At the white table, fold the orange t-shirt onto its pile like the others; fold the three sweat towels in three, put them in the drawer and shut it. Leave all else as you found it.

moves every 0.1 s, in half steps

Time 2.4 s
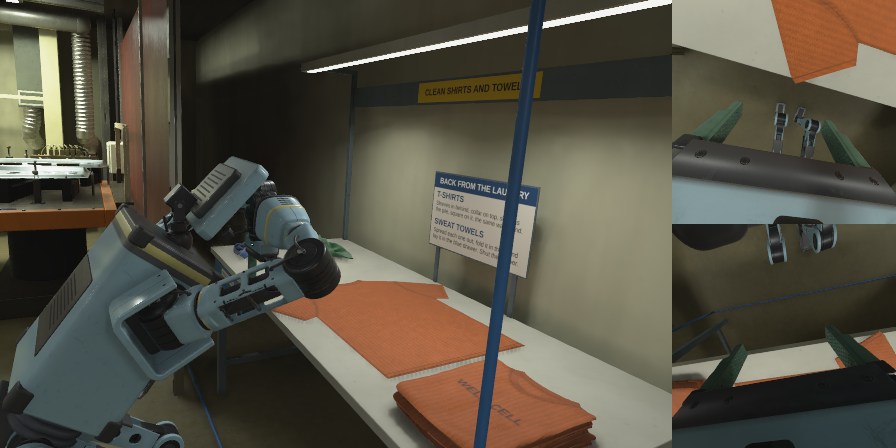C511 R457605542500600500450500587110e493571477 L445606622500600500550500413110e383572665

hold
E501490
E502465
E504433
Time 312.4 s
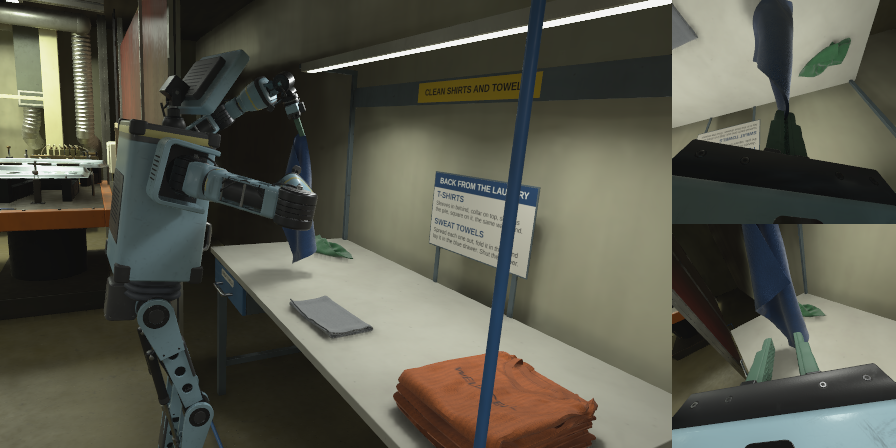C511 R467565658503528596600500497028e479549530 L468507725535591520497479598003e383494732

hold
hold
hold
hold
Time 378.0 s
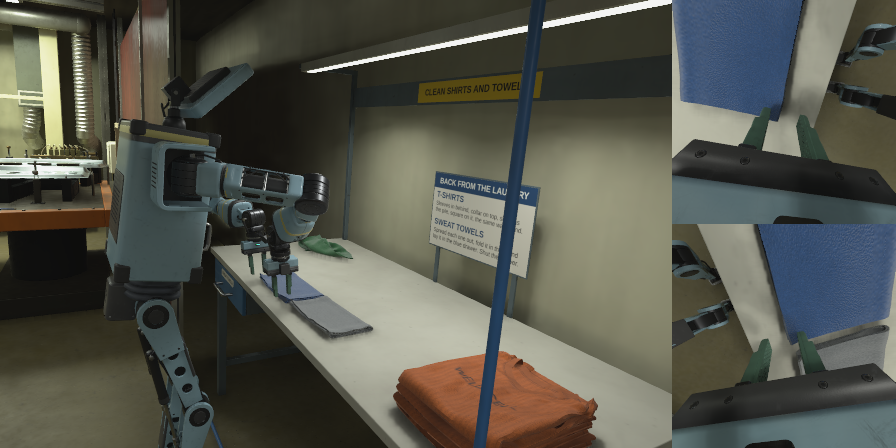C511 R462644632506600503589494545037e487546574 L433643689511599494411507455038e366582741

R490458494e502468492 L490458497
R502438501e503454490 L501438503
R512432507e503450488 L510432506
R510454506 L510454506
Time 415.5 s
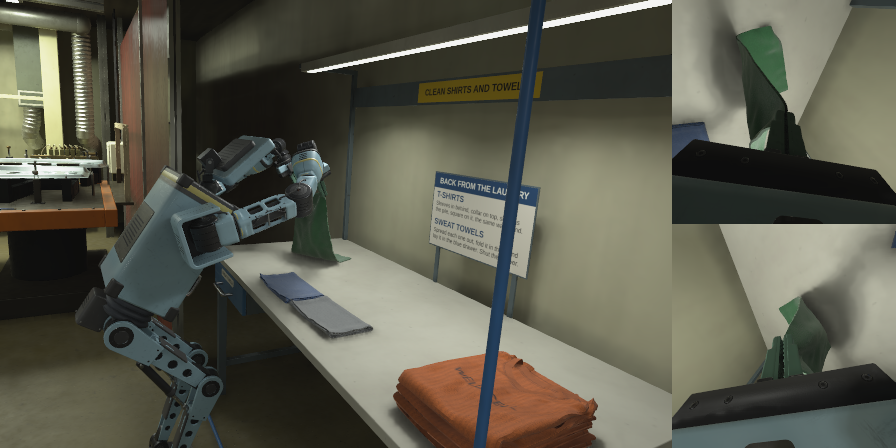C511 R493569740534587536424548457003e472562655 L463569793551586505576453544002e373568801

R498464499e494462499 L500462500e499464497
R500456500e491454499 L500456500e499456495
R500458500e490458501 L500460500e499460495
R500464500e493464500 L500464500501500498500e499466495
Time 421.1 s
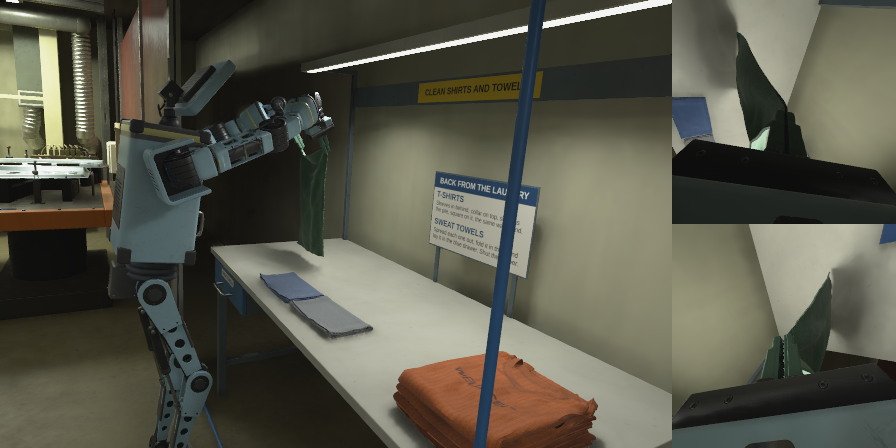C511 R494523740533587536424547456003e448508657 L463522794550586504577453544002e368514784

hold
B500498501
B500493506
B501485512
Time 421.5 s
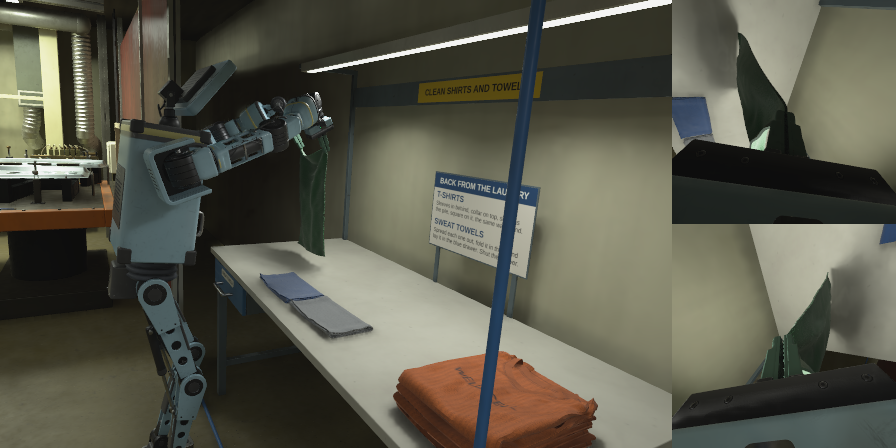C511 R493523741533587536424547456003e448508656 L463523794550586505576453545002e368514783

B502477518
B502471521
B502469523
B502469524
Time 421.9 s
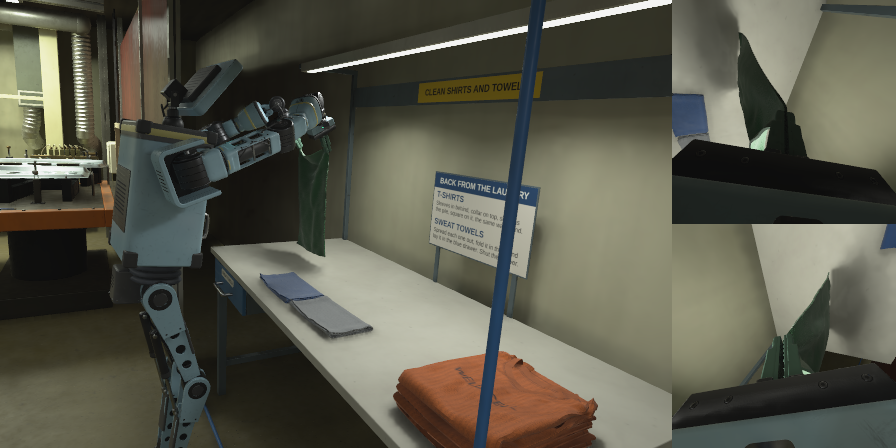C511 R495523739531587538426547451003e455508653 L462522790550586508574453549002e368514775

B502471523
B501476519
B501482514
B500490508
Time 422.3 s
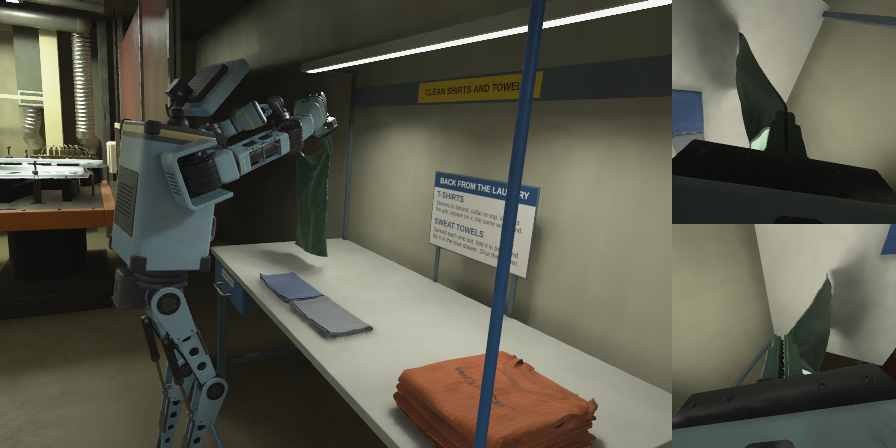C511 R497523738529587540429547447003e461508650 L460522787549586511571453553002e367514766

hold
hold
hold
hold
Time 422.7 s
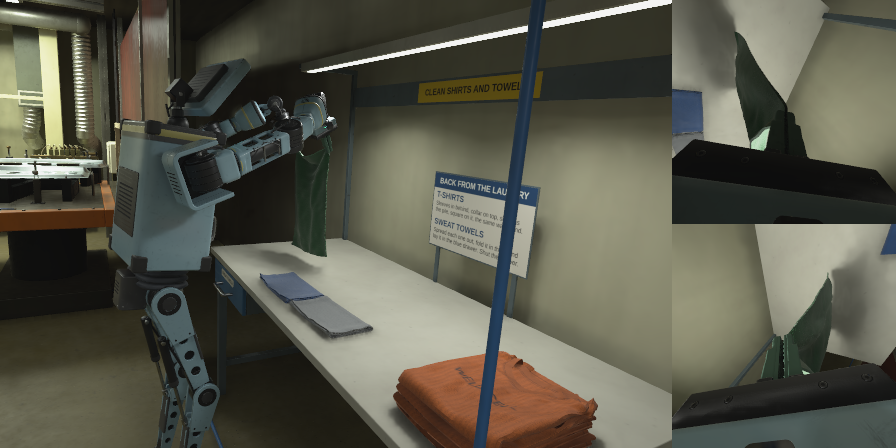C511 R496523739529587540430547447003e462508649 L459522788549586511570453553002e367514766

hold
R501500498
R500500500501500498500 L500500503501500498500
R500498503504502495500 L506500512504502495500
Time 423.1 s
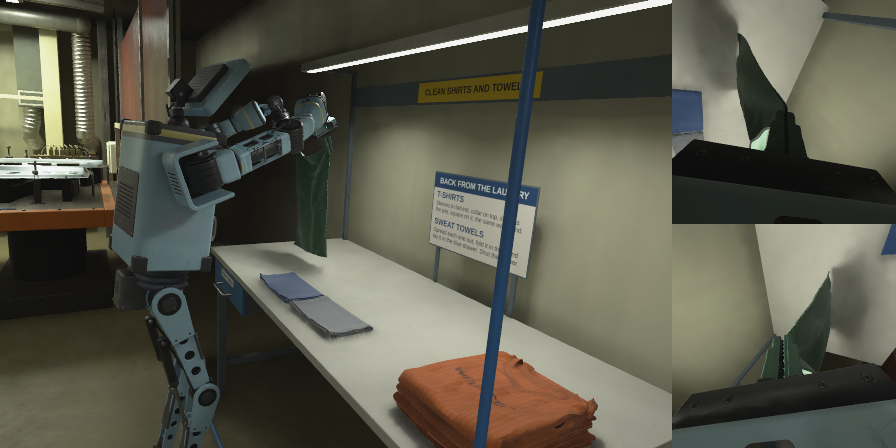C511 R497523738529587540430547447003e462508649 L460522787549586511570453553002e367514766

R505498504506506492500 L515500519507504491500
R509500505509506489500 L521498522510506490500
R514502505511506489500 L523500523511506489500
R515502507511508489500 L527500524513508487500
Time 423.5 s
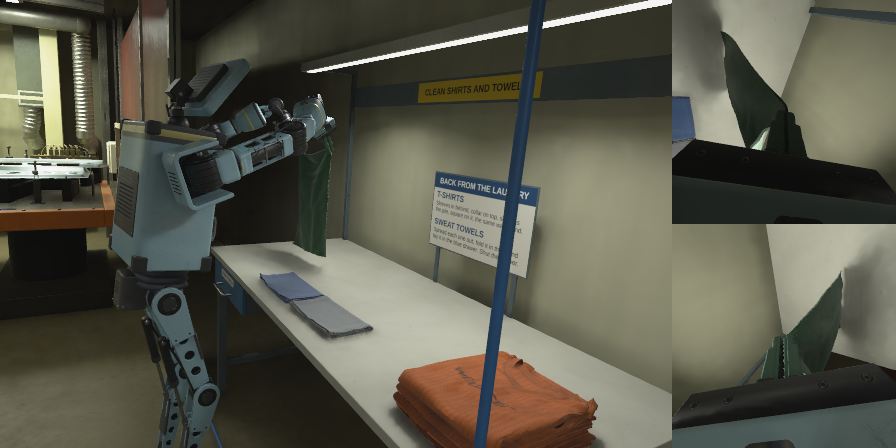C511 R498523739536583543432555452003e465510646 L463522791555583514569446548002e367515766

R518502509513508487500 L528502526511508486500
R519502512511508486500 L530502526511508486500
R527504514512508484500 L534504529514508485500
R538512519512504484500 L541510532513504483500
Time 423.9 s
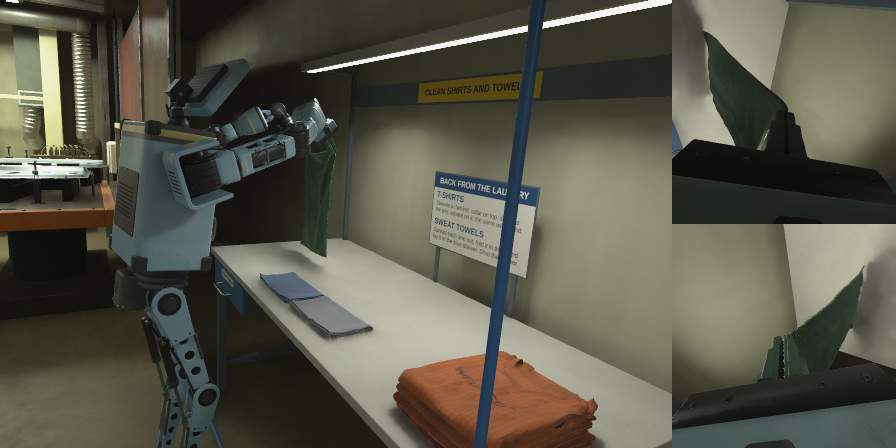C511 R503524742548573548436567462003e468512644 L470523797565574517565434538002e369518766

R542520520511500483500 L542518530512500481500
R533530516509500485500 L532528520509500485500
R512536504 L509536507506500489500
R481546488501500498500 L479546488500500497500
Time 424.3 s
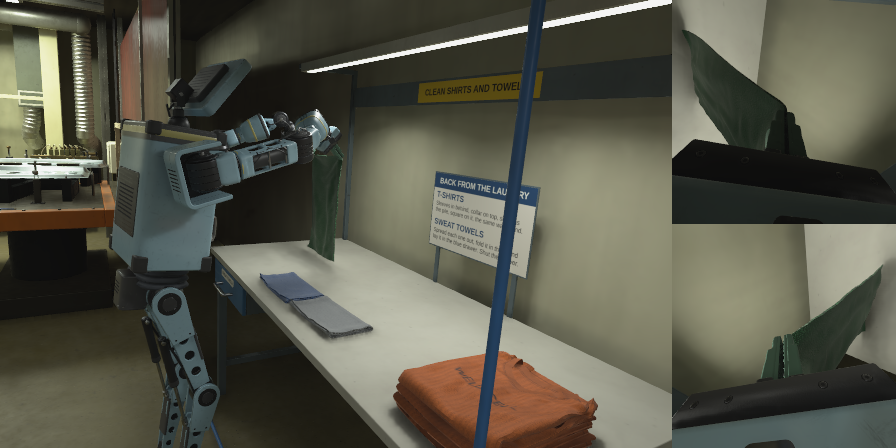C511 R510530744555565552442575467003e471517643 L477529802572565522558425533002e369524767

R460550477498500503500 L457554477498500503500
R454554472495500506500 L451556472498502506500
R457552474 L455554473495502506500
R458554475498500506500 L457554474495500506500
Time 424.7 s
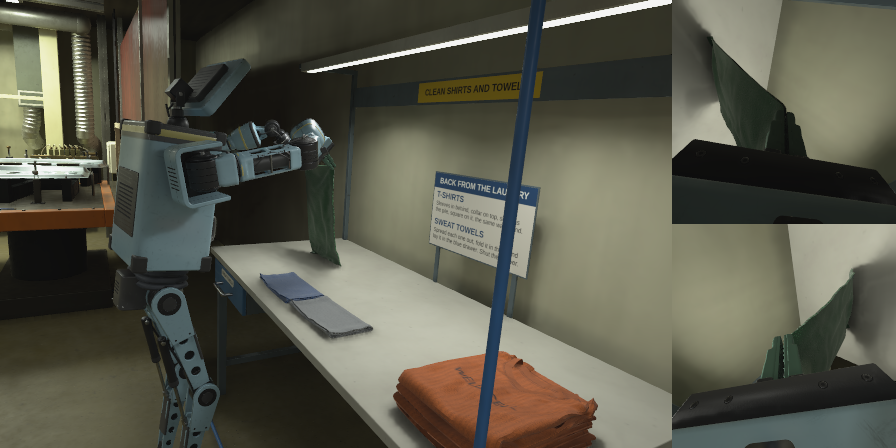C511 R500542739553568551441573466003e476522637 L467540797571568521560428534002e357531773

R460552474498500506500 L458552475496500505500
R458550475496500505500 L457550474498500503500
R456548476496500505500 L457548474498500503500
R458548475 L457548474498500503500
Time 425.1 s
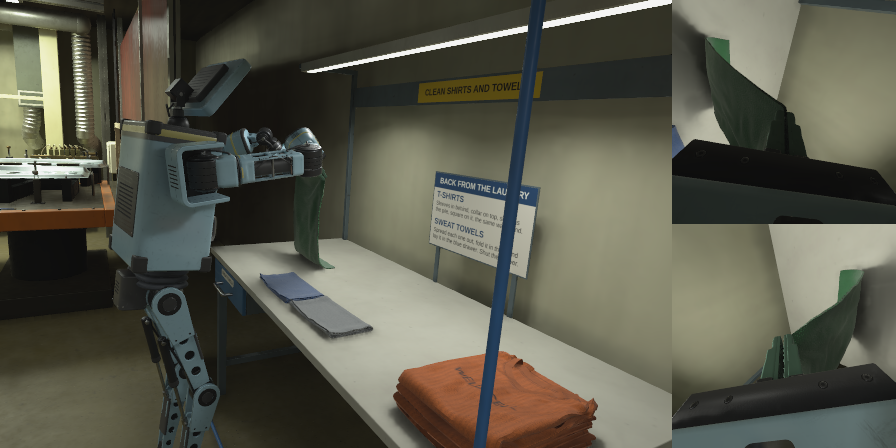C511 R491553734551571549438570464003e479527633 L458551792568570520562430536002e346537776

R460546477499500502500e508514486 L461548475498502503500
R462546478498500503500e507524491 L463546476
R463540479e506542495 L463542476499500502500
R466542479e505550496 L462542478499500504500
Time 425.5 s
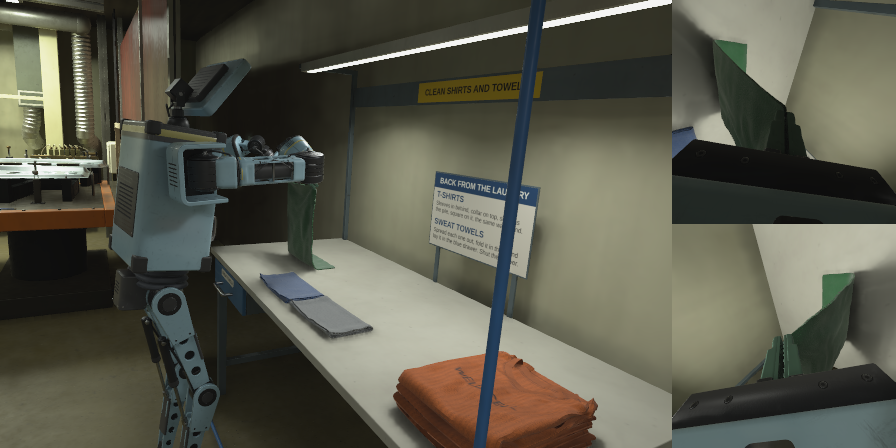C511 R484561730550572549437569464003e481533631 L451560787568571519563431536002e337541778

R468536480499500502500e502552497 L466536479
R469534481e498558499 L469534481499500502500
R471534482499500502500e494560501 L471534482499500502500
R472530484499500502500e493554499 L472530484
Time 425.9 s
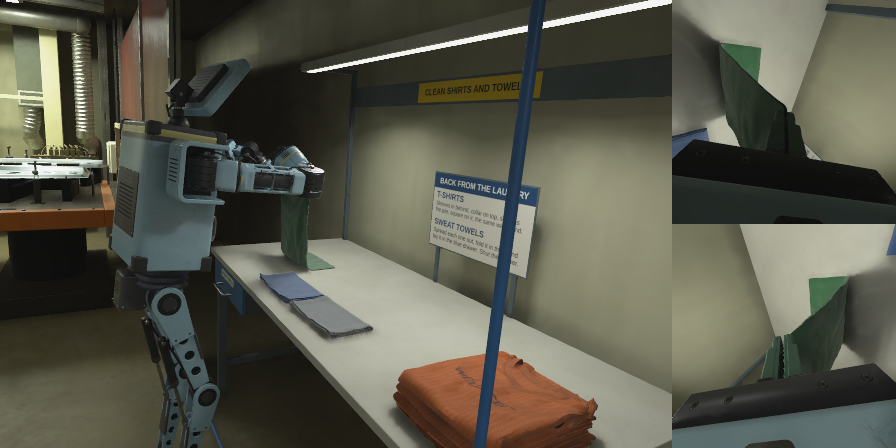C511 R476570725549573548436568463003e481545631 L443569783566573518564432537002e330543778

R477524487e494542501 L477524487499500502500
R488516493 L486516492
hold
hold
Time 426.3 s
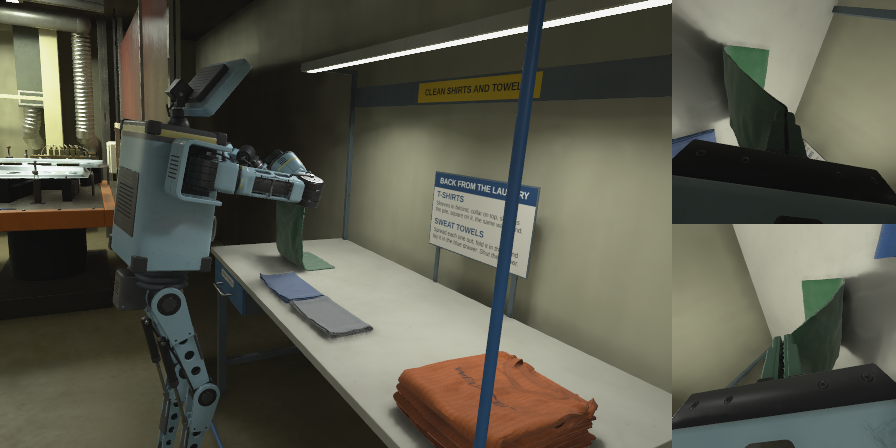C511 R473573723549573548436567463003e480551631 L439572781566573518564433537002e326544778

hold
hold
hold
hold
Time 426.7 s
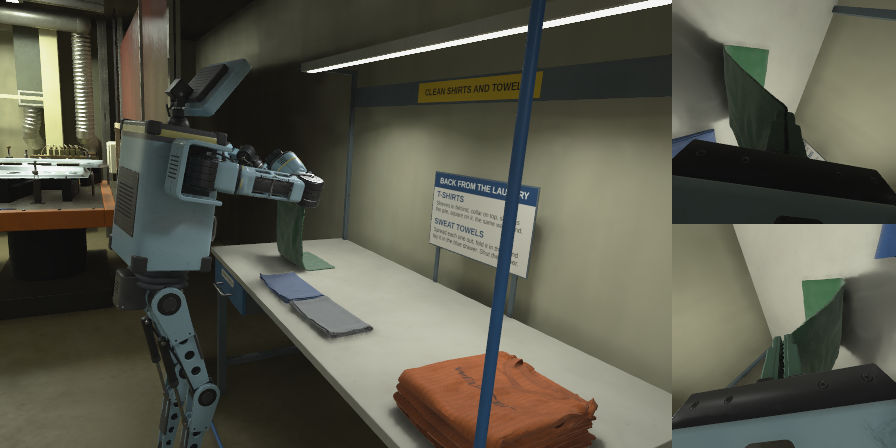C511 R473573723549573548436567463003e480551631 L439572781566573518564433537002e326544778

hold
E501501
E508512
L499500502 E518528
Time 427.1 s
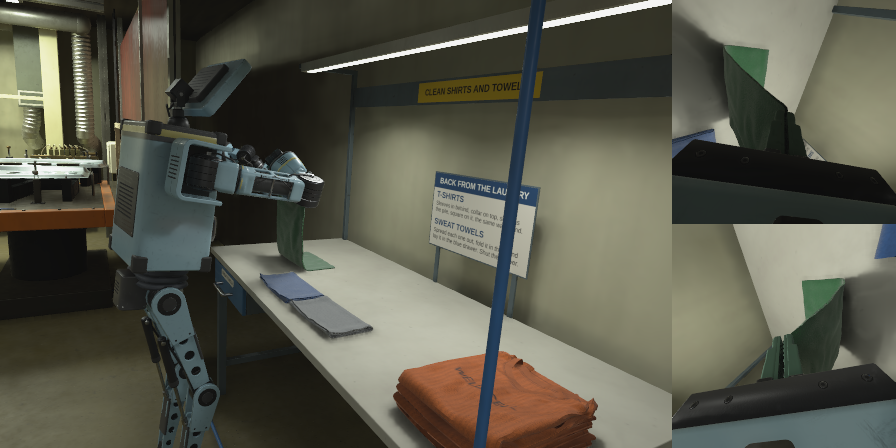C511 R473573723549573548436567463003e480551631 L440572781566573518564433537002e327544778

E525538
E520531
hold
hold
